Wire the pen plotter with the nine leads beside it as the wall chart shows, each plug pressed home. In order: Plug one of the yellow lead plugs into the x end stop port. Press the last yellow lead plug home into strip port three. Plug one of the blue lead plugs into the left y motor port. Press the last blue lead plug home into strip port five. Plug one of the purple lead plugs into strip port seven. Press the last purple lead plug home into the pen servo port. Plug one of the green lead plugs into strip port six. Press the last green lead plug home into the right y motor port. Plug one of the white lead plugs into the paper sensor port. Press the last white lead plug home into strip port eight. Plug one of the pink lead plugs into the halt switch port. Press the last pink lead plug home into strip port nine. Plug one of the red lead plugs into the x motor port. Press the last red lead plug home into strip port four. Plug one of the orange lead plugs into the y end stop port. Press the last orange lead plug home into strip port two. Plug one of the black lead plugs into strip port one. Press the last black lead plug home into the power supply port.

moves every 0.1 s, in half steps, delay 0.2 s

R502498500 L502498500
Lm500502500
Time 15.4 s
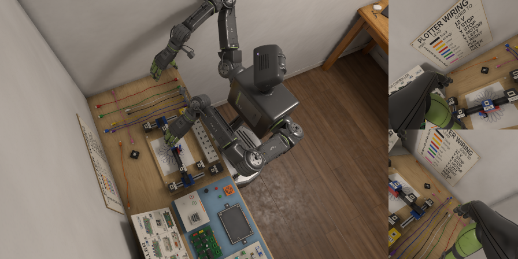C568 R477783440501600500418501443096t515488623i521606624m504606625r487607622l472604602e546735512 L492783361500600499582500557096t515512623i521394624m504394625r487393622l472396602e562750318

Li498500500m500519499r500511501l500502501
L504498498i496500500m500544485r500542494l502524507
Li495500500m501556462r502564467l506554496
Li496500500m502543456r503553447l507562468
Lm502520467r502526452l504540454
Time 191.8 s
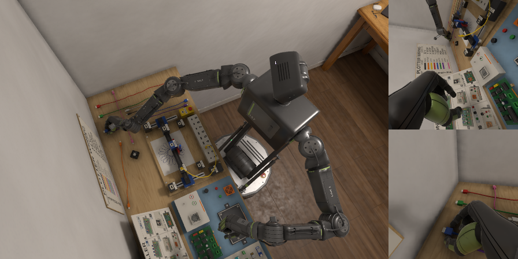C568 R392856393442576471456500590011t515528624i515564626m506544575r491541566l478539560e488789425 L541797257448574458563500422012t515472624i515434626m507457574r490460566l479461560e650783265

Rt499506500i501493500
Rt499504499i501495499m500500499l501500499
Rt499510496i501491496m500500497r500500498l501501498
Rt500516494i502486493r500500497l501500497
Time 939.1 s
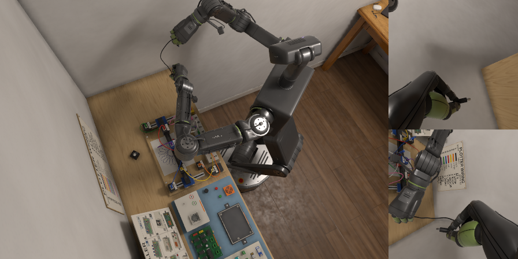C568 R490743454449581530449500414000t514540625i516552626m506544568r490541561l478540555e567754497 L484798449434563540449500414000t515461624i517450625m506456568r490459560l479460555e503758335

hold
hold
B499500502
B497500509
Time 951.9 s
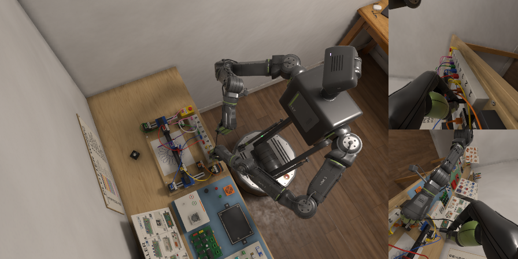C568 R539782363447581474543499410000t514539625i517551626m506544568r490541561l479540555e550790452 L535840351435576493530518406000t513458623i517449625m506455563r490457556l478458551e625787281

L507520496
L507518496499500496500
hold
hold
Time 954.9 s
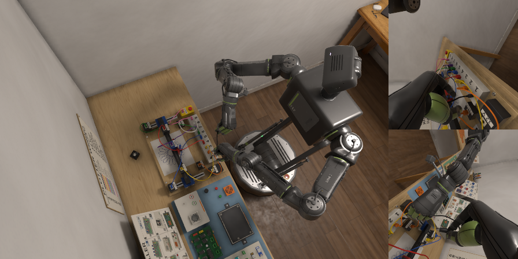C568 R539782363447581474543499410000t514539625i517551626m506544568r490541561l479540555e550790452 L542827346447583484528499404009t515470625i515434626m506457574r490460566l479461559e624768280

L495482433506512482500
L493490444504510484500
L494494456501506489500
L495496466502504491500
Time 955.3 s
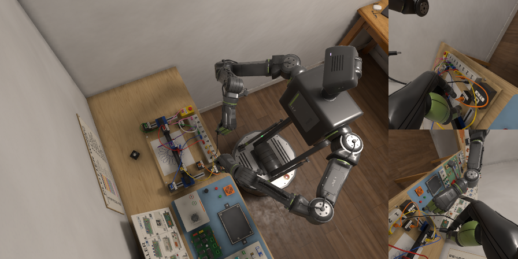C568 R539782362447581474543499410000t514539625i517551626m506544568r490541561l479540555e550791451 L542822331458590492519500402008t515470625i515437626m506457574r490460566l479461559e630768275

L499496480500502494500
hold
hold
hold
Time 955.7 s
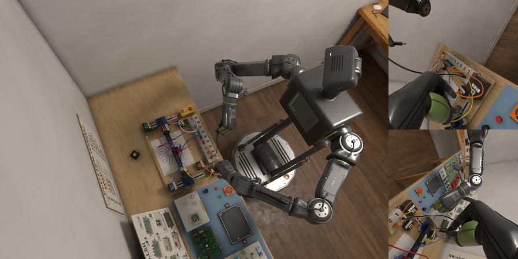C568 R539782362447581474543499410000t514539625i517551626m506544568r490541561l479540555e550791451 L542822325463593494516500401008t515470625i515437626m506457574r490460566l479461559e630770276

hold
L489504497501496496500t500501500i500499500
L473510493501492489500
L462516489502490485500
L456520489504488484500t500501500e454504537
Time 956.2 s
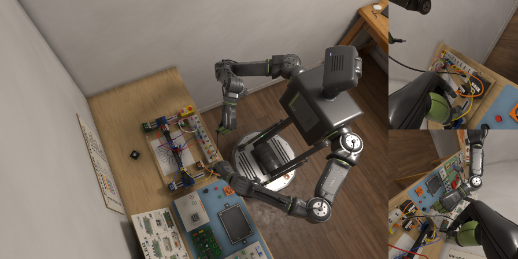C568 R539782362447581474543499410000t514539625i517551626m506544568r490541561l479540555e550791451 L540822324465594494518500402008t515470625i515436626m506457574r490460566l479461559e628770276

Re499494504 L453528486504486482500
L450534484504484482500
L458536489503488487500
L469546492502492491500
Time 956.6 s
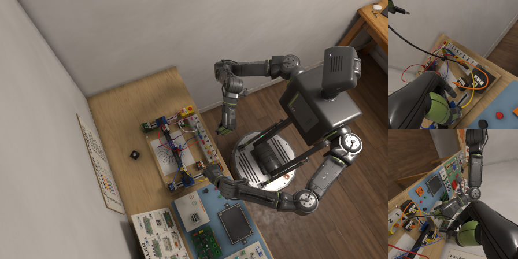C568 R539782362447581475543499410000t514539625i517551626m506544568r490541561l479540555e550791451 L530828321478597494527500404010t515471625i515436626m506457574r490460566l479461559e618771284

L480536493501494496500
L490530494
L497516497
L502504499500500500500
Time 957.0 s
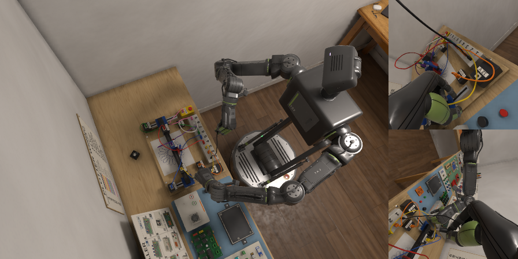C568 R539782363447581474543499410000t514539625i517551626m506544568r490541561l479540555e550790452 L524837320485599495533500406010t515471625i515436626m506457574r490460566l479461559e610777294

hold
hold
Lt500494500i501506500
hold
Li501507500
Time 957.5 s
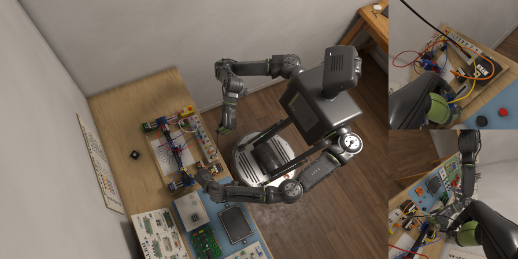C568 R539782363447581474543499410000t514539625i517551626m506544568r490541561l479540555e550790452 L523838319485599495533500406010t515471625i515436626m506457574r490460566l479461559e609778296

Lt500495500i500507500
Lt500495500i500506500
Lt500495500i501507499
Lt500495500i501508498
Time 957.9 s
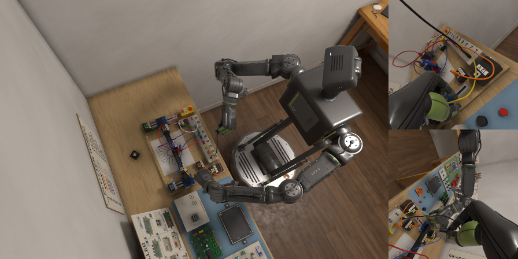C568 R539782363447581474543499410000t514539625i517551626m506544568r490541561l479540555e550790452 L523838319485599495533500406000t515465625i516443626m506457574r490460566l479461559e609778296

Lt500494500
L502498499t500493499
L499498498i500503499
L496498499t500493497i501507497r500500499
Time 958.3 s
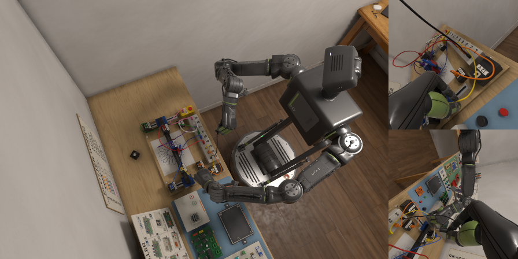C568 R539782363447581474543499410000t514539625i517551626m506544568r490541561l479540555e550790452 L523838319485599495533500406000t515461625i516447626m506457574r490460566l479461559e609778296

L495496497t500490496i502510496m500500497r500500497l500500497
L495496495
L495496497t500488497i501509497m500500497r500500497
L498498499i501509497m500500497r500500497l501499498
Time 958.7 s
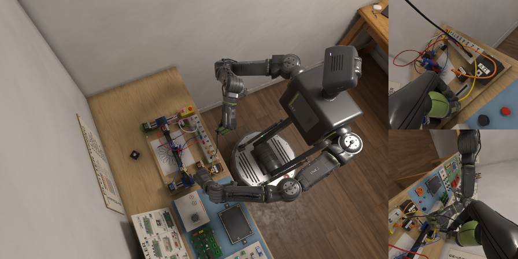C568 R539782363447581474543499410000t514539625i517551626m506544568r490541561l479540555e550790452 L522838319485599495533500406000t516461625i517449625m506457573r490460565l479461559e608779298

Lm500500497l501499498
Lm500500497r500500497l501499498
Lm500500497r500500497l500500498
Lm500500497l500500498
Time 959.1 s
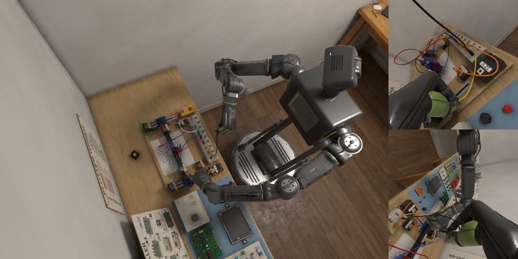C568 R539782363447581474543499410000t514539625i517551626m506544568r490541561l479540555e550790452 L520838318485599495533500406000t515460625i517449625m506457569r490460562l479460555e606779300

R504500499 Lm500499498r500499498l500499498
R503512487499498502500 Lm500499498
R503528474498496507500
R505544464498494509500 Lr500499499
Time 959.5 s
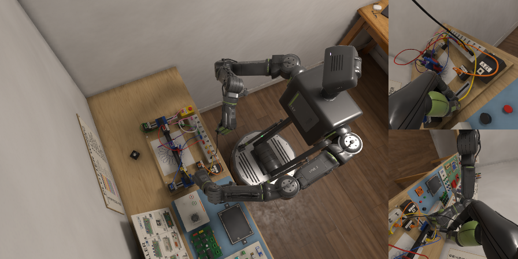C568 R539782363447581474543499410000t514539625i517551626m506544568r490541561l479540555e550790452 L521838318485599495533500406000t515460625i517449625m506457566r490460559l479459553e606779300

R507554455496494509500
R505566447495492512500 Lr500499499
R503578443493490512500
R503592443491490513500
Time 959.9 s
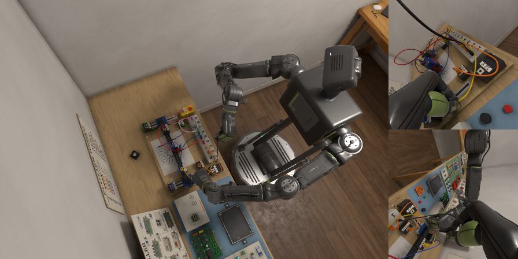C568 R539791355444578471546500411000t514539625i517551626m506544568r490541561l479540555e552796449 L520838318485599495533500406000t515460625i517449625m506456564r490458558l479459552e606779300

R500598446487492512500
R498596455483492505500t501510497i501492497
R499590465479494499500r500500499l500500499
R498580476481496499500t501511497i501491497m500500499l500501499
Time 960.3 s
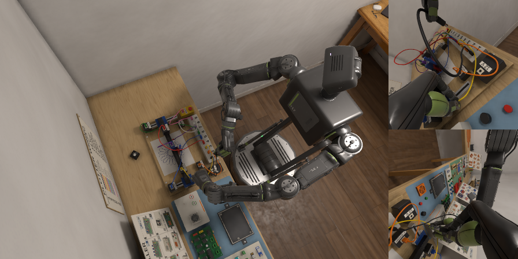C568 R539810342440570462552498415000t514539625i517551626m506544568r490541561l479540555e558808447 L521838318485599495533500406000t515460625i517449625m506456564r490458557l479459552e606779300

R497568482485498500500t501512497i502490497m500500498r500501498l500501498
R496554486490498501500t501510497i501492497
R497542490494498500500t501509498i501493498m500501500l501500500
R501522496m500500501r500500501
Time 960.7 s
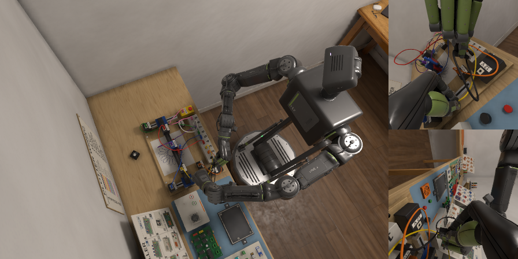C568 R538828336442565451555487417000t514540625i517552626m506544567r490541559l478541554e565818449 L521838318485599495533500406000t515460625i517449625m506456564r490458557l479459552e606779300

R504506499498500501500m500500502
Rl500500501
R502496501
hold
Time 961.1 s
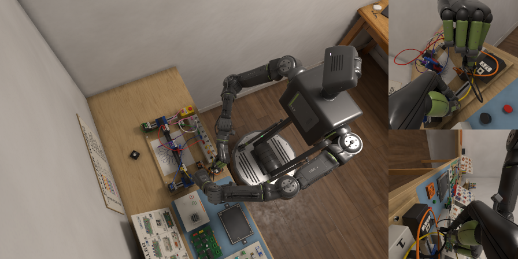C568 R538834334442564449555484418000t514541626i516553626m506544567r490542559l479541554e567821449 L521838318485599495533500406000t515460625i517449625m506456564r490458557l479459552e606779300

hold
R501500502
R501506502
R502510501
R502510501
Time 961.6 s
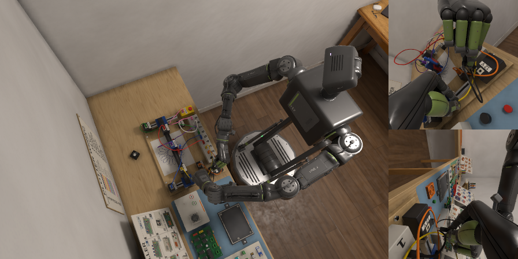C568 R538834335442563449555484418000t514541626i516553626m506544568r490542560l478541554e567821450 L521838318485599495533500406000t515460625i517449625m506456564r490458557l479459552e606779300

R502510501
R502512501
R502510501
R502506501
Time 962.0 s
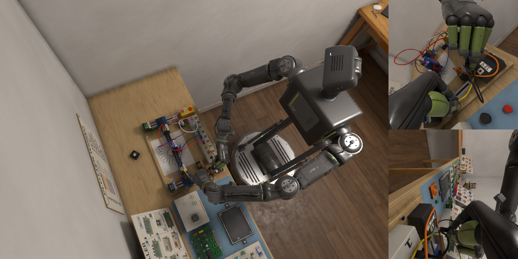C568 R538837335442563449555484418000t514541626i516553626m506544568r490542560l478541554e568821450 L521838318485599495533500406000t515460625i517449625m506456564r490458557l479459552e606779300

R502502501
hold
hold
hold
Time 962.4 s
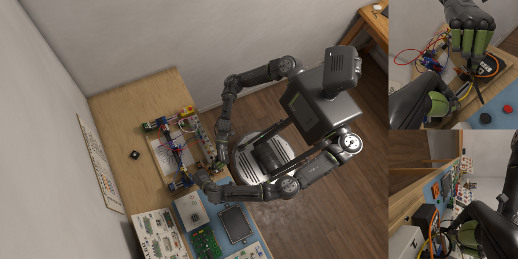C568 R538838335442563449555484418000t514541626i516553626m506544568r490542560l478541554e568822450 L521838318485599495533500406000t515460625i517449625m506456564r490458557l479459552e606779300

R504500499
R504502499
R504502499
R502502501
R502504501
R504504501
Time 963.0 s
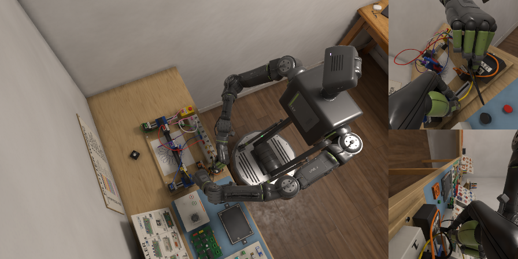C568 R538839335442563449555484418000t514541626i516553626m506544568r490542560l478541554e569822450 L521838318485599495533500406000t515460625i517449625m506456564r490458557l479459552e606779300

R504504501
R505504503
Ri502490497
R502504501t502509497
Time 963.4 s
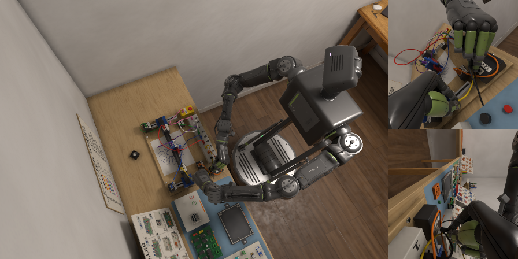C568 R538839335442563449555484418000t514541626i516553626m506544568r490542560l478541554e569823450 L521838318485599495533500406000t515460625i517449625m506456564r490458557l479459552e606779300

Ri502489496m500500499r500500499l500500499
Rt502510496i502488496m500500498
Rt502511496m500500497r500500498l500500498
R502506501503500495500t502512496i502487495r500501498
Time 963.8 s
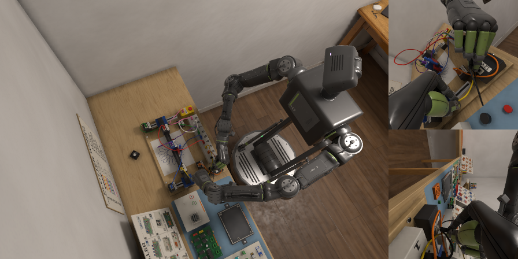C568 R538839335442563449555484418000t514541625i517553626m506544568r490542560l478541554e569823451 L521838318485599495533500406000t515460625i517449625m506456564r490458557l479459552e606779300

R503510503504500493500m500501498r500501498l500501498
R501512504506502490500m500501498r500501498
R501514504506502490500
R503516503
